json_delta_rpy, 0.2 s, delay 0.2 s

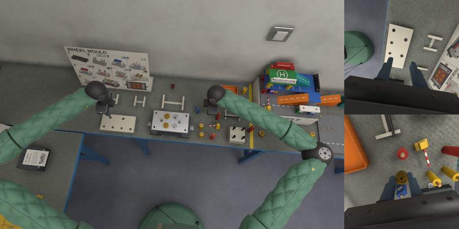R 743 -214 71, 0 0 -100, -99 11 0, 29. L 709 309 171, 0 0 -100, 99 -10 0, 42. Base. Camera 280 -7 1248, 35 0 -94, 0 -100 0

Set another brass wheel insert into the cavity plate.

{"right": {"position": {"x": -9.9, "y": 19.7, "z": 21.9}, "rotation": {"roll": -0.5, "pitch": -1.0, "yaw": 3.0}, "grip": 0.18}}
